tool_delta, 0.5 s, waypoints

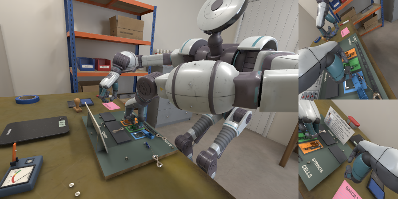R -204 285 771, 0 100 0, -54 0 -84, 3, tips 24 41 133, 27 75 136, 9 54 93. L -40 327 595, 0 100 1, 65 1 -76, 4, tips 24 -41 134, 26 -76 135, 8 -54 92. Base. Camera 357, 3 31 95, 100 -9 0

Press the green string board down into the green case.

R500499500500500500499t500500500i500500500m499500500 L493511491500500500499t500500500i500500500m500500500 B500500500
